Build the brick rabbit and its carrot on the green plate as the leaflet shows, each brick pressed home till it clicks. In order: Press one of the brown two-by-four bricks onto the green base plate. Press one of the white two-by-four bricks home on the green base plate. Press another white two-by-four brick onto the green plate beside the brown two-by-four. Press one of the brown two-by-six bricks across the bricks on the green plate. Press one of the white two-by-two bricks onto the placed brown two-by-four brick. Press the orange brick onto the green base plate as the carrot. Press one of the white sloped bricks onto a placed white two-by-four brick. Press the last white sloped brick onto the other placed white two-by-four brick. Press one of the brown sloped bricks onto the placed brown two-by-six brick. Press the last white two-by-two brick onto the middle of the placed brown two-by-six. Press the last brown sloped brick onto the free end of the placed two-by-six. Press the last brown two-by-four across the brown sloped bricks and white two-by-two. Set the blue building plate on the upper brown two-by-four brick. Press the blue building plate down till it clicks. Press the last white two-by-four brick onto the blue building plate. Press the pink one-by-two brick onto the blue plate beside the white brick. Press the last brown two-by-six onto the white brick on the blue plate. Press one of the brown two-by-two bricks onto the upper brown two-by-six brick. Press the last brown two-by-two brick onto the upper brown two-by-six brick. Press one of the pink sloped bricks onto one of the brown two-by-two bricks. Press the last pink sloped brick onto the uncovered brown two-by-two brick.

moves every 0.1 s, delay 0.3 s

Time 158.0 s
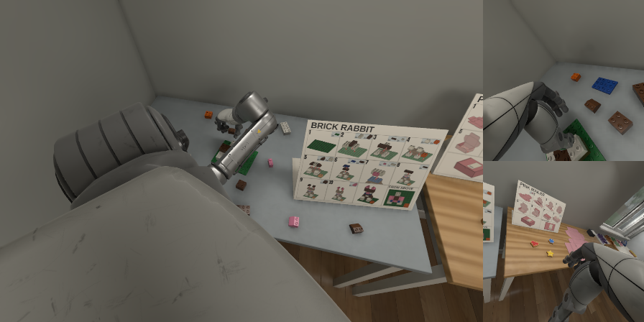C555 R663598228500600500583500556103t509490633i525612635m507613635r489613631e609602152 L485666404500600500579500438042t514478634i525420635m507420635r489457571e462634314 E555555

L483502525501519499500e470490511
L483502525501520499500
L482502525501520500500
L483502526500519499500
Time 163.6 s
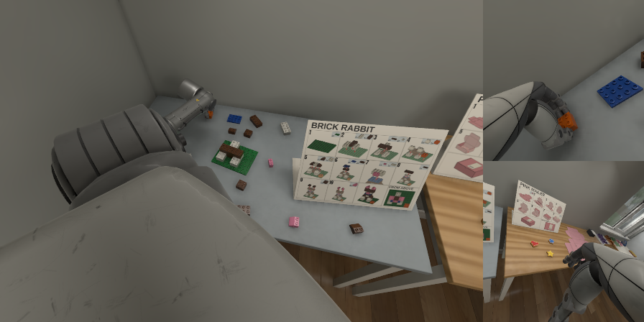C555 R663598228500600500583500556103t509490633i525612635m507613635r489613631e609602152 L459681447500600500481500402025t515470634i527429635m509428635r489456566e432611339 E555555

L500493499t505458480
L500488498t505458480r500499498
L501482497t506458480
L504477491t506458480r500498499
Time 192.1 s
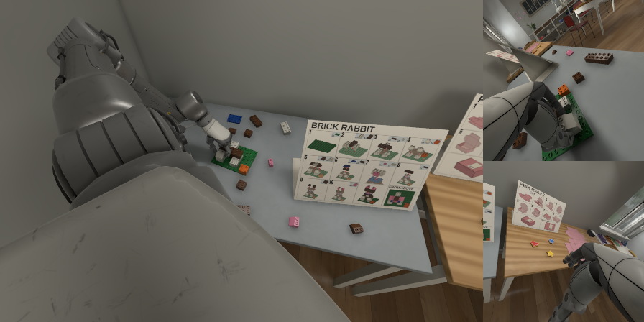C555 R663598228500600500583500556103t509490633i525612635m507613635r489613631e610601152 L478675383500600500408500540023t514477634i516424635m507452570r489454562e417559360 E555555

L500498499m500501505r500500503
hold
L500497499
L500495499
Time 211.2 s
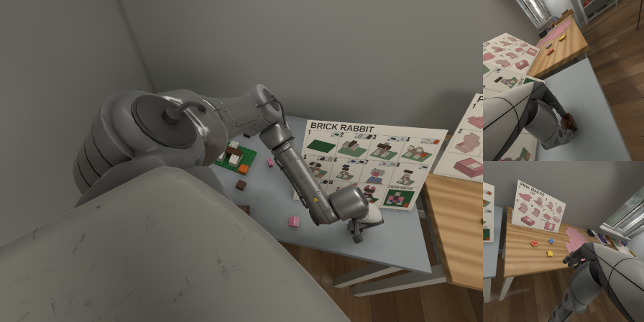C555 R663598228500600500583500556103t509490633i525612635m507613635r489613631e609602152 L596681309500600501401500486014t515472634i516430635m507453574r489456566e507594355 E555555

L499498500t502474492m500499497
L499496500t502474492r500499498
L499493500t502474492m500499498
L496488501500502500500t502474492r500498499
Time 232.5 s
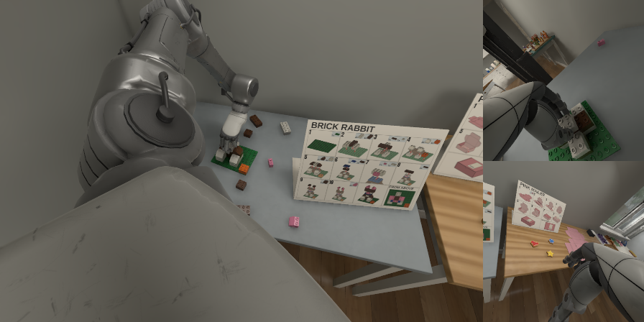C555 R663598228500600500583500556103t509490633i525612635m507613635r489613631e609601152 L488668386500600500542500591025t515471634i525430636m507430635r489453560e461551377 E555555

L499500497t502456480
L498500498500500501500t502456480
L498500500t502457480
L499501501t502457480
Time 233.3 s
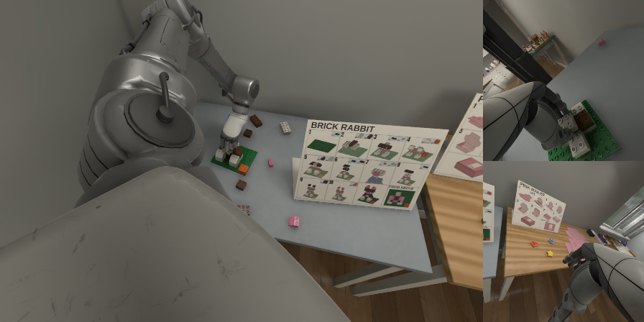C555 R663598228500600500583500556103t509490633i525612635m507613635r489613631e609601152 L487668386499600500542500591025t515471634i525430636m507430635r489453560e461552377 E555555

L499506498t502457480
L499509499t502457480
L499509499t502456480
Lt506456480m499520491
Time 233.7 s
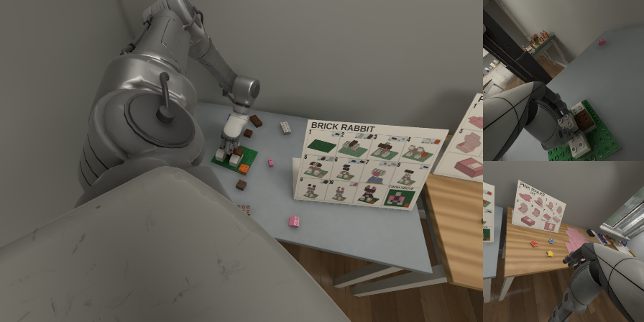C555 R663598228500600500583500556103t509490633i525612635m507613635r489613631e609601152 L488669386499600500542500591025t515471634i525430635m507430635r489453560e461552377 E555555

L499508499t506456480
L499507499t506456480
L499506499t506456480
L499504499t506456480
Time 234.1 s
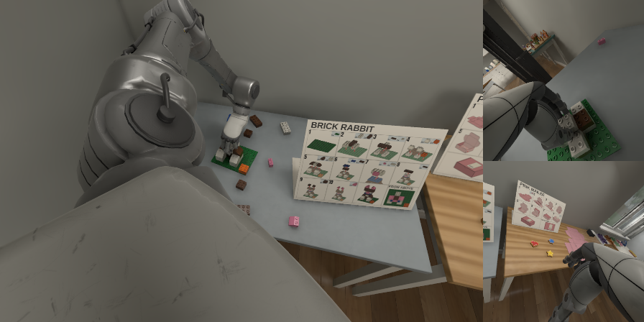C555 R663598228500600500583500556103t509490633i525612635m507613635r489613631e609601153 L488670387499600500542500591025t515471634i525430635m507430635r489453560e462553377 E555555

L499503499t506456480
Lt506456480
Lt506456480
Lt506456480
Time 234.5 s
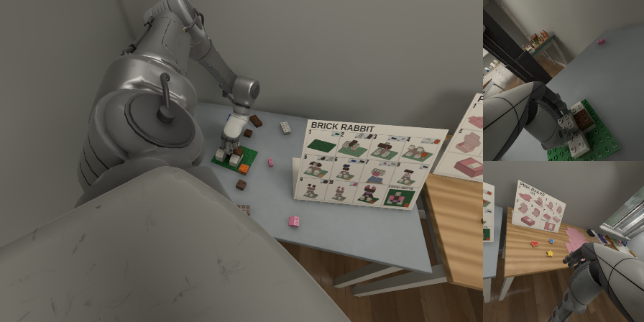C555 R663598228500600500583500556103t509490633i525612635m507613635r489613631e609601152 L488669387499600500542500591025t515471634i525430635m507430635r489453560e462553377 E555555

Lt506456480
Lt504466487i498518494m499516493
L499503499t501488497i499506498m500506498
L499502499t500501500i499500500m500500501
L499501499i500499500m500499500
Li500499500
L500499499t500499500i500499500m500499500
L500497499t500502500i500497500m500497500
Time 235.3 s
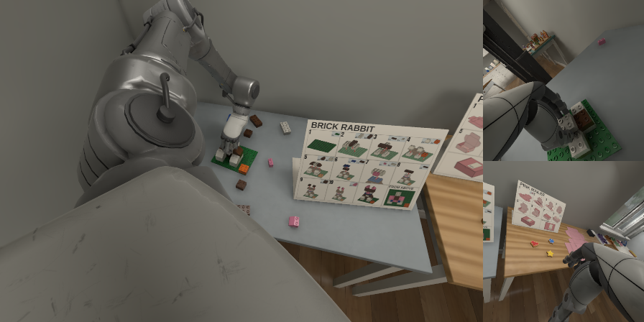C555 R663598228500600500583500556103t509490633i525612635m507613635r489613631e609601152 L488669386499600500542500591028t515474634i525429635m507429635r489453560e462553377 E555555

L499493499t499505500i500493500m500493500r500502503
L499489499t499506500i500493500m500492500r500503507
L500484499t499503500m500495500r500503507
L500481499m500499500r500501506
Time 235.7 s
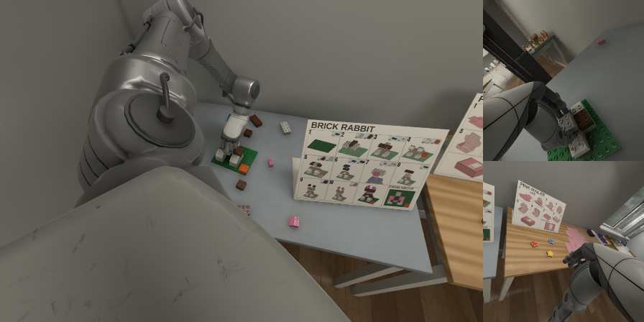C555 R663598228500600500583500556103t509490633i525612635m507613635r489613631e609601152 L488669386499600500542500591033t514475634i525426636m507426635r489453560e461553377 E555555

L499482499t500499500r500500504
L499486499r500500503
L500492499
hold
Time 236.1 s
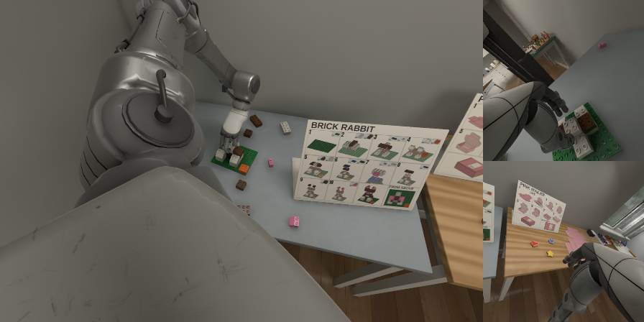C555 R663598227500600500583500556103t509490633i525612635m507613635r489613631e609601152 L488662386499600500542500591042t514479634i525420636m507420635r489456569e459547377 E555555

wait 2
Lt500501500i500499500
Lt499507501i499490502m499509496
Lt497518502i495479502m498524478
Lt496526500i495473499m499530458
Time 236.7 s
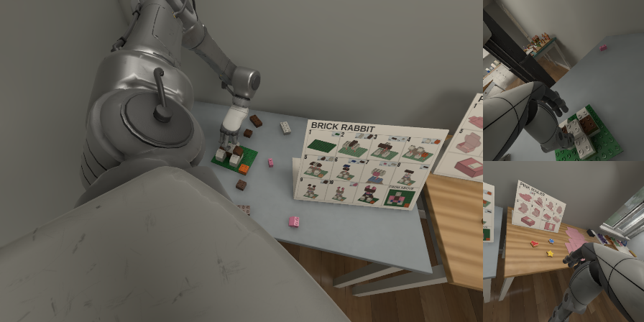C555 R663598228500600500583500556103t509490633i525612635m507613635r489613631e609601152 L488660386499600500542500591042t514479634i525420636m507420635r489456571e458546377 E555555

Lt497523497i494480496m501520454
Lt498513497i495490497m501507472
hold
Lm500500497
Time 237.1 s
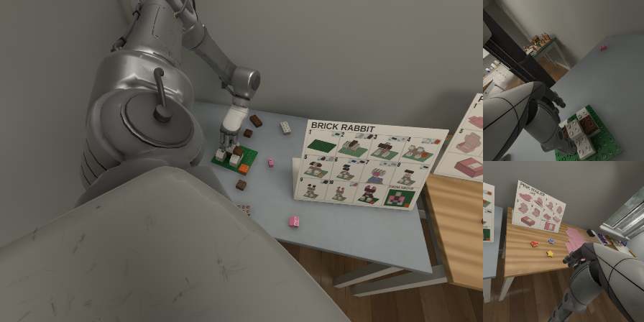C555 R663598228500600500583500556103t509490633i525612635m507613635r489613631e609601152 L488660386499600500542500591063t510502635i520394636m506451600r489456571e458546377 E555555

hold
L500497499t501496501i500504501
L500493499t501493501i500508501
L500488500500498500500t502490501i500510501
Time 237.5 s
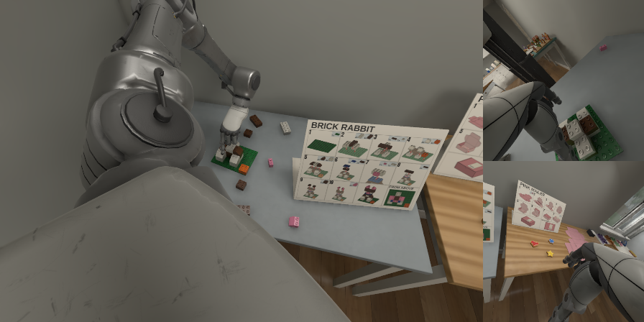C555 R663598228500600500583500556103t509490633i525612635m507613635r489613631e609601152 L488660386499600500542500591073t509510633i516388634m506453581r489456571e458546377 E555555

L499485501500496500500t502490500i500510500
L499486504500493500500t502491500i500510500
L499491507500489500500t502491500i500510500
L500497510500485500500t502491500i500510500
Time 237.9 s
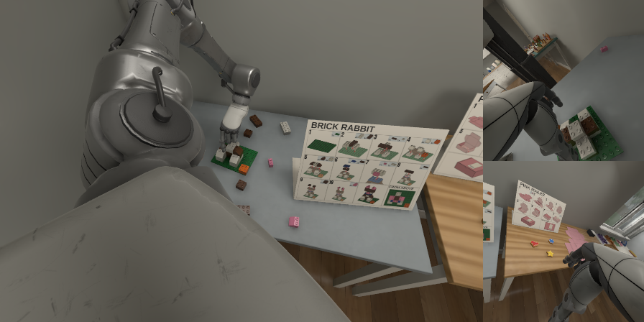C555 R663598227500600500583500556103t509490633i525612635m507613635r489613631e609601152 L488657386499600500541500591058t510500634i516398636m506453580r489456571e457544376 E555555

L500502512500482499500t502491500i500510500
L500505512501481499500t502491500i500510500
L499506512501481500500t502491500i500505500e501508500
L499506512500481500500t500503500i500501500
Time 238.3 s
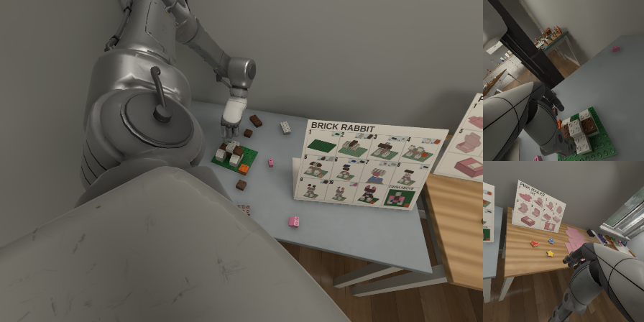C555 R663598228500600500583500556103t509490633i525612635m507613635r489613631e609601152 L488655391499600500521501598037t512487634i516413636m506453580r489456571e454544376 E555555

L500505512500481499500t500492499i501513498m500500498r500500499
L500506512501481499500t500501500i500502500m500499500r500500501
L500505512501481500500t500498500r500500501
L499505512501481500500t500499500m500500501
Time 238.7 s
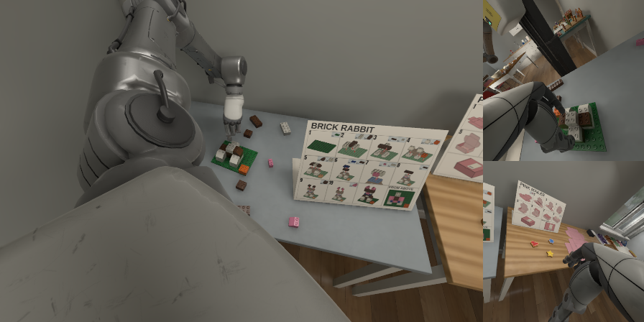C555 R663598227500600500583500556103t509490633i525612635m507613635r489613631e609602152 L488658395499600499498501600031t513483634i516419636m506453580r489456571e454547376 E555555

L499506512501481500500
L500506512501481499500
L500506511501481499500
L500505511501481500500
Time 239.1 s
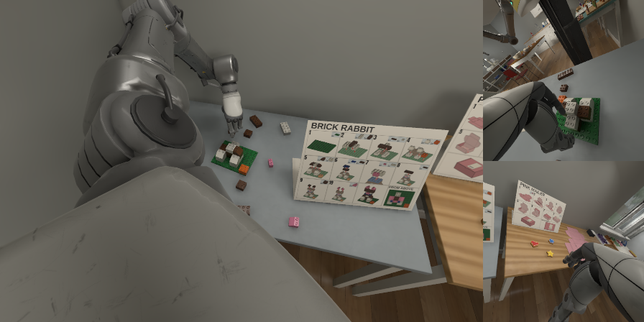C555 R663598227500600500583500556103t509490633i525612635m507613635r489613631e609602152 L488661402499600500468500595025t514479634i517420636m506453580r489456571e451552375 E555555

L500505512500481500500
L500505512500481500500
L500506512501481499500
L500505512501481499500
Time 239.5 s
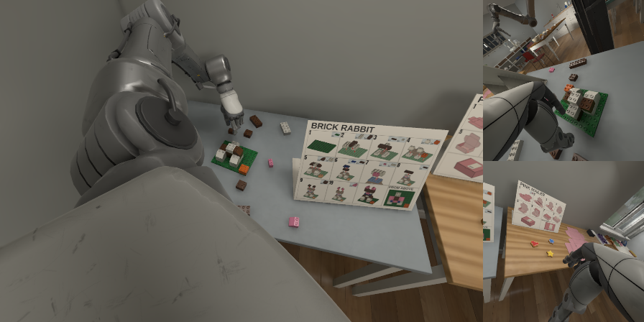C555 R663598228500600500583500556103t509490633i525612635m507613635r489613631e609602152 L488664407499600499443500582025t514478634i517420636m506453580r489456571e449556374 E555555

L499505512501481500500
L500505512501481500500
L500505511501481500500
L500506511501481500500
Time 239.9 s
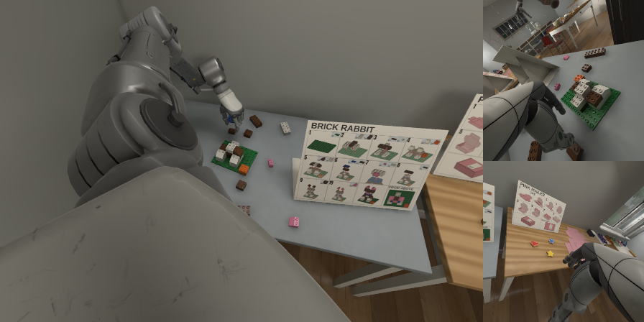C555 R663598228500600500583500556103t509490633i525612635m507613635r489613631e609602152 L488666412500600499425501567025t514478634i517420636m506453580r489456571e448559373 E555555

L500506511501481500500
L500507510501484500500
L500508508501487500500
L500508505501491499500e503506500
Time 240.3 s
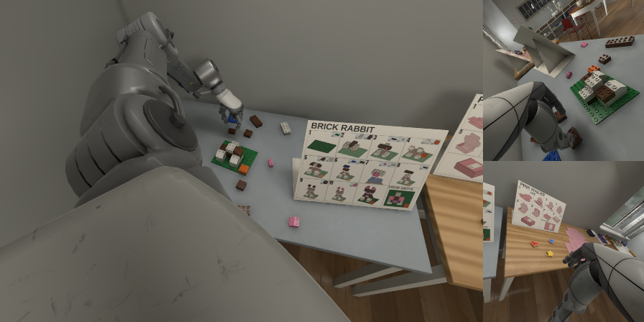C555 R663598228500600500583500556103t509490633i525612635m507613635r489613631e609602152 L488669417500600499410500544025t514478634i517420636m506453580r489456571e445561372 E555555

L499507502501495499500e503504499
L500504500501498500500e503505500
hold
hold
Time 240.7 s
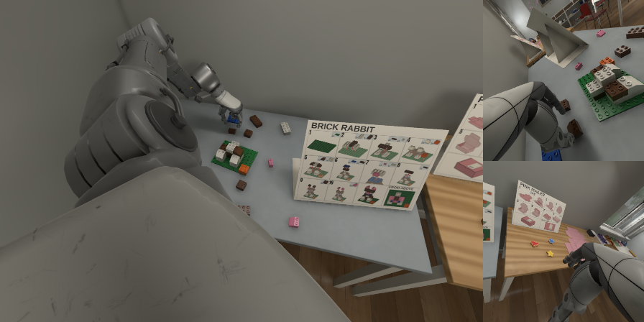C555 R663598228500600500583500556103t509490633i525612635m507613635r489613631e609601152 L488672421500600499404501528025t514478634i517420636m506453580r489456571e445564372 E555555

hold
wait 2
L500502499
L500505498
L500510498
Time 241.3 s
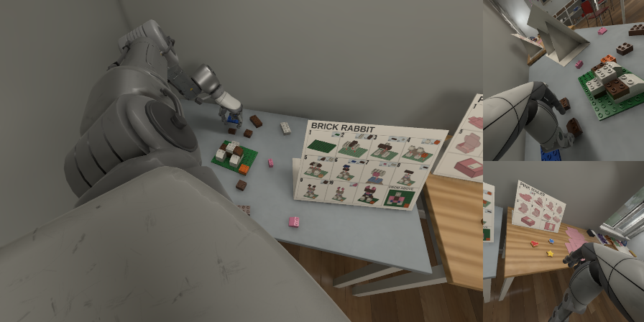C555 R663598228500600500583500556103t509490633i525612635m507613635r489613631e609601152 L488673421500600500404500527025t514478634i517420636m506453580r489456571e445565371 E555555

L500511499
L500511499
L500509499
L500507498
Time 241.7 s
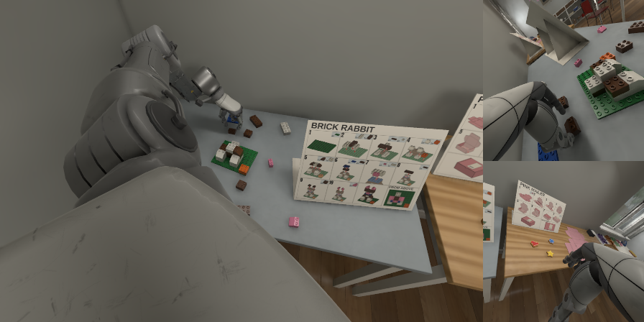C555 R663598228500600500583500556103t509490633i525612635m507613635r489613631e609601152 L488677421500600500404500527025t514478634i517420636m506453580r489456571e447569371 E555555

L500504498
hold
hold
hold
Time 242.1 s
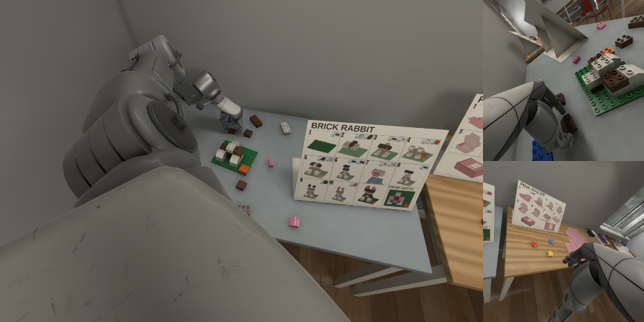C555 R663598228500600500583500556103t509490633i525612635m507613635r489613631e609601152 L488681421500600500404500527025t514478634i517420636m506453580r489456571e448573370 E555555

L499499499t501497500i500504500
Lt501495500i500506500
Li500506499
Lt501496500i500506499
Lt500497500i499505500
Lt500500501i499501500
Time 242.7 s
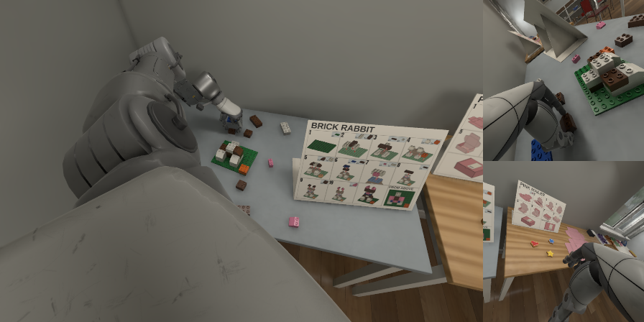C555 R663598228500600500583500556103t509490633i525612635m507613635r489613631e609601152 L488681421500600500404500527019t514474634i517425636m506453580r489456571e448573370 E555555

Lt500492498i501507498m500500499r500500499
L500499499t502482495i503516495m500500497r500500497
Lt502475492i504523492m500500496
Lt502477492r500500497
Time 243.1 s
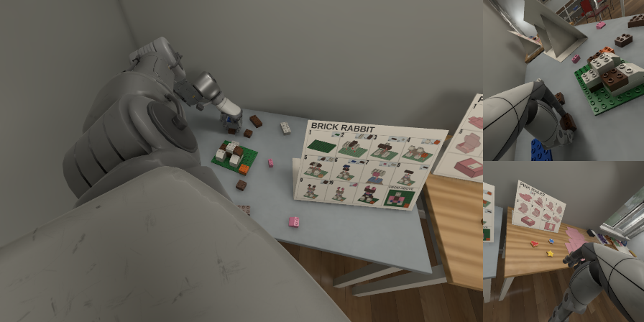C555 R663598228500600500583500556103t509490633i525612635m507613635r489613631e609601152 L488681421500600500404500527016t515473634i516427636m506453580r489456571e448573370 E555555

Lt502476493i503524492m500500497r500500497
L500499498t502477493m500500497r500500497
Lt502477493m500500497r500500497
L500499499t502476492m500500497r500499497
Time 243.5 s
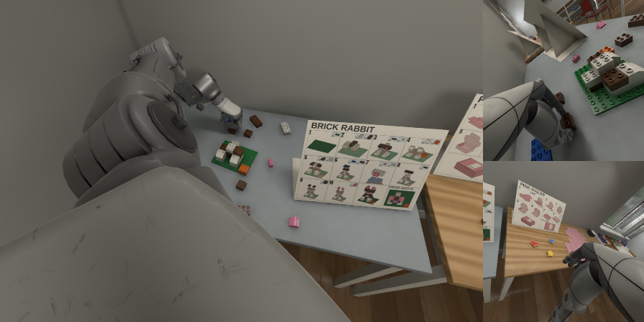C555 R663598228500600500583500556103t509490633i525612635m507613635r489613631e609601152 L488681421500600500404500527013t515470634i518428635m507453576r489456568e448573370 E555555

Lt502476492m500500497r500499497
Lt502476492m500500497r500499497
L500496498t502476492m500499497
L500493498t502476492r500499498
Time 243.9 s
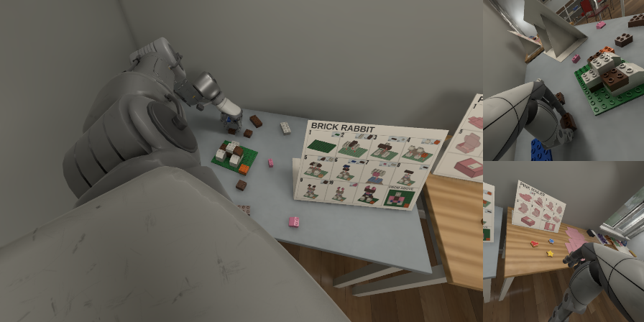C555 R663598228500600500583500556103t509490633i525612635m507613635r489613631e609601152 L488681421500600500404500527013t515471634i518429635m507453572r489456564e448573370 E555555

L499486499t502476492m500499498
L500479499t502476492m500499499r500499499
L502473497500499500500t502476492
L507472493500497500500t502476492r500499500
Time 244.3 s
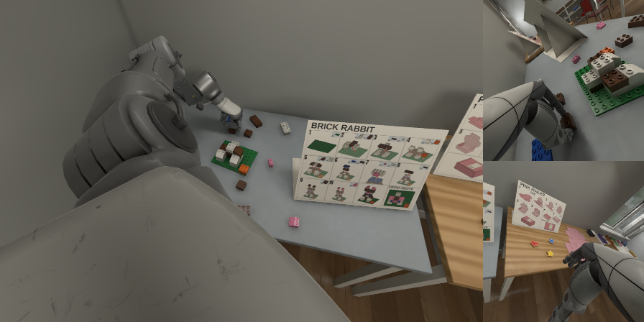C555 R663598228500600500583500556103t509490633i525612635m507613635r489613631e609601152 L488680421500600500404500527013t515470634i518429635m507452569r489455561e448572370 E555555

L515475488500493499500t502476492
L523482482500488499500t502476492
L530488477500484500500t502476492
L534491475500482500500t502477492
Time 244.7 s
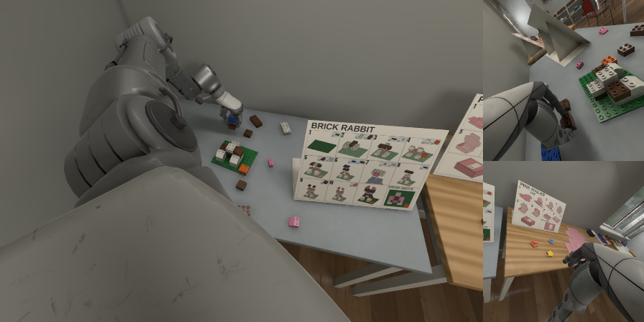C555 R663598227500600500583500556103t509490633i525612635m507613635r489613631e609601152 L490670419500600500403500525014t515470634i518429635m507451568r489453560e442558372 E555555

L534493474500481499500t502477492
L529494474500481499500t502477492
L523494476500481500500t502477493
L518495477500481500500t502477493
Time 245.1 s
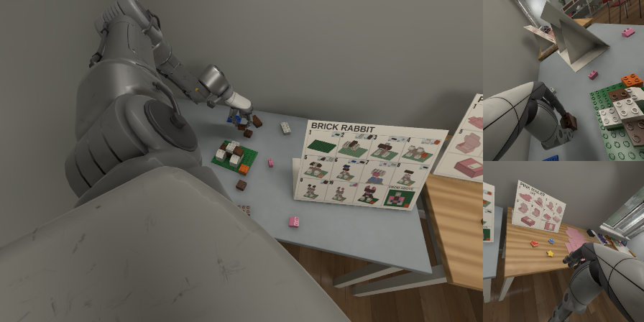C555 R663598228500600500583500556103t509490633i525612635m507613635r489613631e609601152 L501666412499600500400499505014t515470634i518429635m507451568r489453560e438552371 E555555

L512495478500481500500t503476493
L507495480501480500500t503476493
L501494484501480500500t503476492
L493494487501481499500t503476492
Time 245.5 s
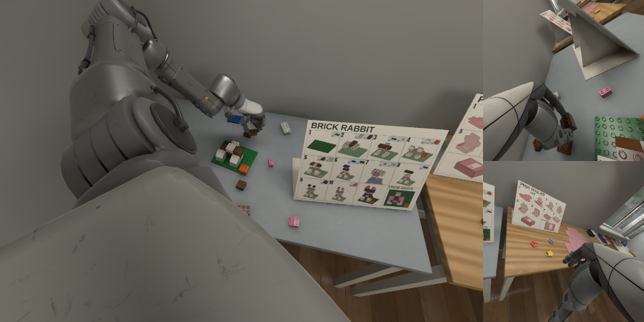C555 R663598228500600500583500556103t509490633i525612635m507613635r489613631e609601152 L511664403500600500402500478014t515470634i518429635m507451568r489453560e432553369 E555555

L487493488501481499500t503476492
L481494489500481500500t503476492
L476494491500481500500t503476492
L470494493501481500500t503476492
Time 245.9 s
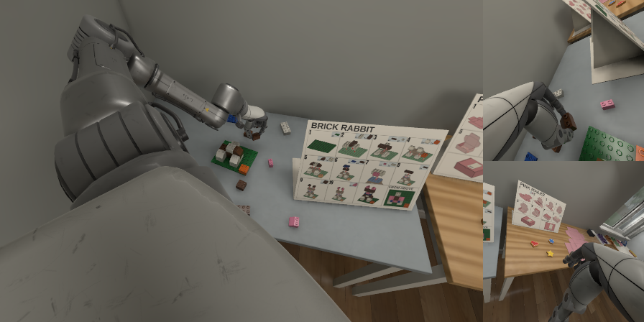C555 R663598228500600500583500556103t509490633i525612635m507613635r489613631e609601152 L512662396499600500412499452014t515470634i518429635m507451568r489453560e422560363 E555555

L465495494501480500500t503476492
L459495495500480500500t503477492
L458496496500482500500t503477492
L459498497500483500500t503477492
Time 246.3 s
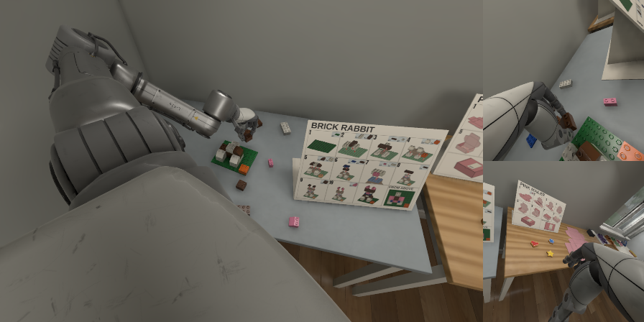C555 R663598228500600500583500556103t509490633i525612635m507613635r489613631e609601152 L501659392500600500431500428014t515470634i518429635m507451568r489453560e410560355 E555555

L467504497500486500500t503477493
L477511498500490501500t503477493
L487516498500495501500
L494518499
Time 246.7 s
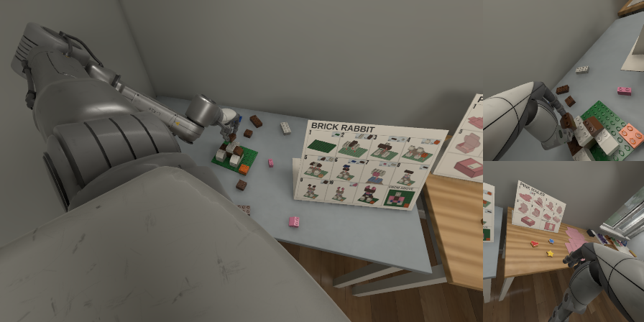C555 R663598228500600500583500556103t509490633i525612635m507613635r489613631e610602152 L487658391500600500449500414014t515470633i518429635m507451568r489453560e404557350 E555555

L498515499
L500510499501500500500
L500505499
L500502498
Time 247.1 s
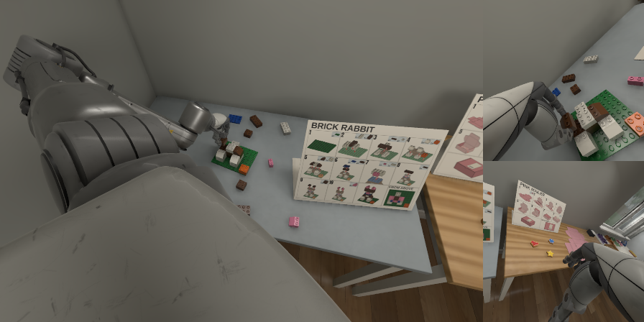C555 R664598228500600500583500556103t509490633i525612635m507613635r489613631e610601152 L480664391500600499458499409014t515470634i518429635m507451568r489453560e401562346 E555555

hold
hold
hold
hold
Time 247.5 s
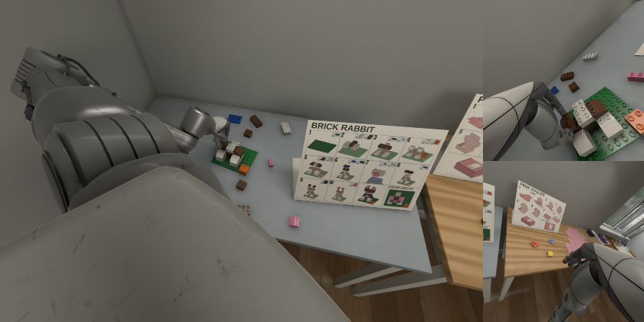C555 R663598228500600500583500556103t509490633i525612635m507613635r489613631e610601152 L480668391500600500458500409014t515470634i518429635m507451568r489453560e401566345 E555555

L501500498500499500500
L502501498
L503501497500498499500
L503501497501498499500
L502502497
L501502498
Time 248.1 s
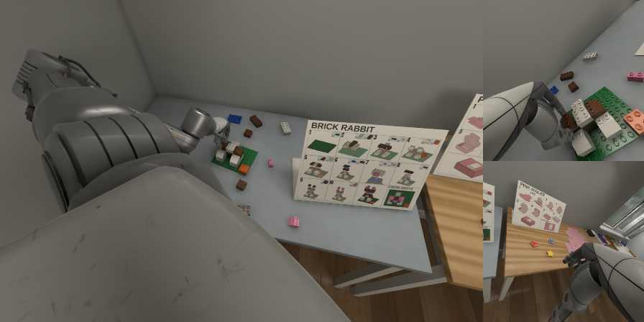C555 R663598228500600500583500556103t509490633i525612635m507613635r489613631e610601152 L481668390500600500458500409014t515470634i518429635m507451568r489453560e401567345 E555555

L500501500
hold
hold
hold
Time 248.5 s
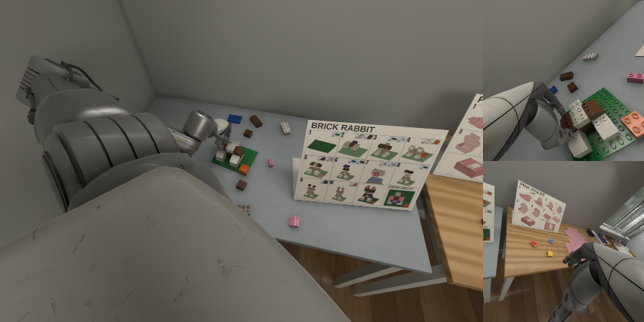C555 R663598228500600500583500556103t509490633i525612635m507613635r489613631e610601152 L482669390501600501460501408014t515471634i518429635m507451568r489453560e401569344 E555555

L499500498
L499500497
L498500498
L498500500
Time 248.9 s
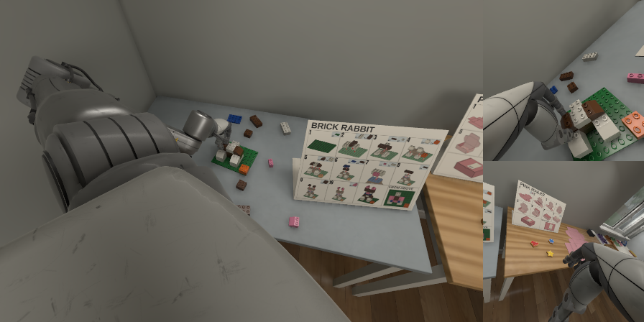C555 R663598228500600500583500556103t509490633i525612635m507613635r489613631e610602152 L482669390501600501460501408014t515471634i518429635m507451568r489453560e401569344 E555555

L499502500
L501505499
L501507499
L500509499
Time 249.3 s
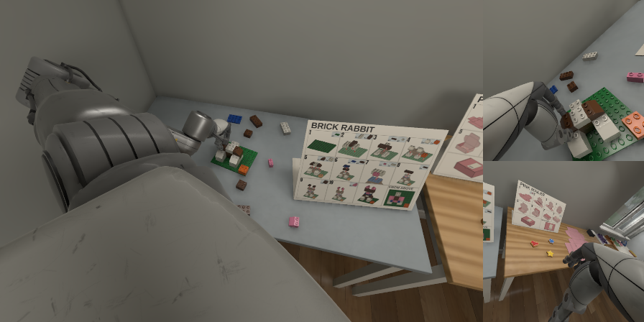C555 R663598228500600500583500556103t509490633i525612635m507613635r489613631e609602152 L481669390501600501460501408014t515471634i518429635m507451568r489453560e401570344 E555555

hold
hold
L500505499t502476493
L500504499t502476493
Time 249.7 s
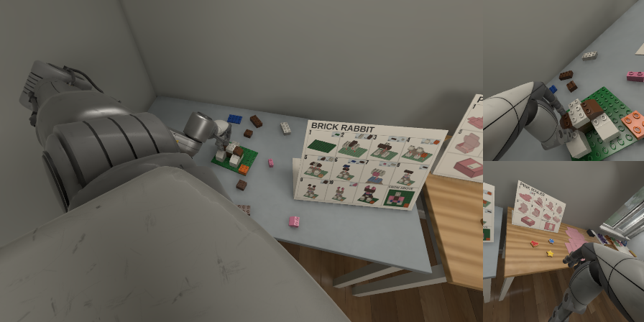C555 R664598228500600500583500556103t509490633i525612635m507613635r489613631e610602153 L482671391501600501460501408014t515470634i518429635m507451568r489453560e401571344 E555555

L500502499t502476493
L500501499t502476493
Lt502475492
Lt502475492
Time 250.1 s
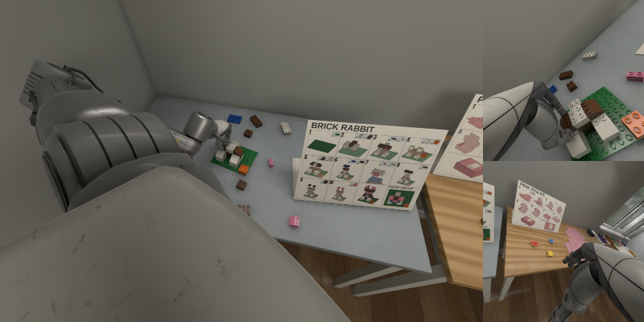C555 R664598228500600500583500556103t509490633i525612635m507613635r489613631e610602153 L482670390500600501460501408014t515471634i518429635m507451568r489453560e401571344 E555555

Lt502475492
Lt502475492
Lt502481495i502518495
L499501499t500494499i500506499
Lt500501500i500499500
hold
Lt500501500
Li500499500
Lt499503500i500498500
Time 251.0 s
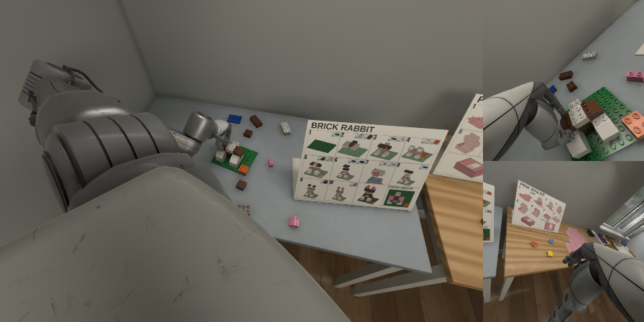C555 R664598228500600500583500556103t509490633i525612635m507613635r489613631e610601152 L481670390501600501460501408016t515472634i518427635m507451568r489453560e401571344 E555555

Lt499507500i500494500m500501504r500501503
Lt498508500i499494500m500501506r500503506
Lt499505500i499496500m500500506r500503507
L500498499t500501500i499499500m500500507r500502507
Lt500499500m500500506
L500498499m500501504r500500503
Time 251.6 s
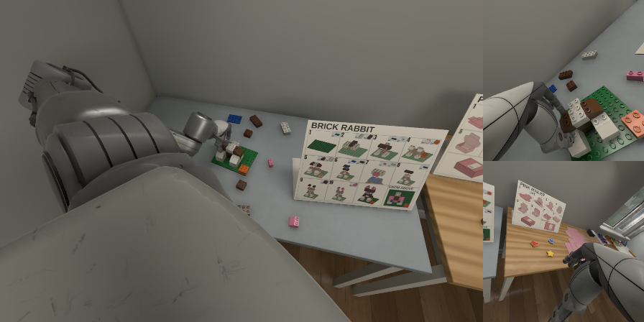C555 R663598228500600500583500556103t509490633i525612635m507613635r489613631e610601152 L481671390501600501460501408026t514479634i517421635m507452572r489456565e401571343 E555555

L500498499m500500502
L500497499
L499494499m500500501
L499490499
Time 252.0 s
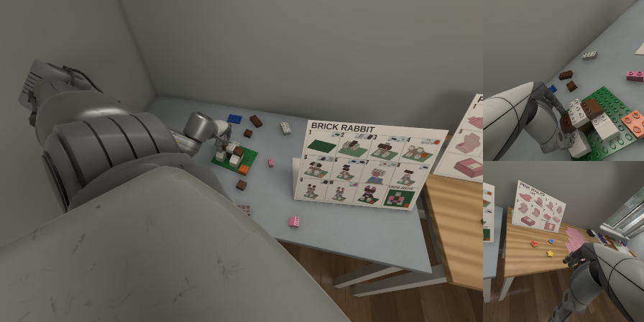C555 R663598228500600500583500556103t509490633i525612635m507613635r489613631e610601152 L481671390501600501460501408026t514479634i516420635m507453579r489457571e401571343 E555555

L499484499
L500480499
L500482500
L500486499
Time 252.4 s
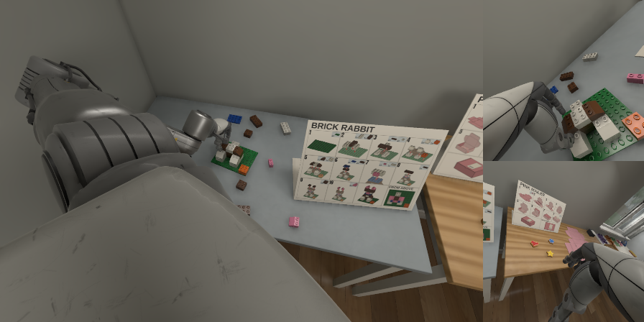C555 R663598228500600500583500556103t509490633i525612635m507613635r489613631e610601152 L481667390501600501460501408026t514479634i516420635m507453580r489457571e400568344 E555555

hold
hold
hold
hold
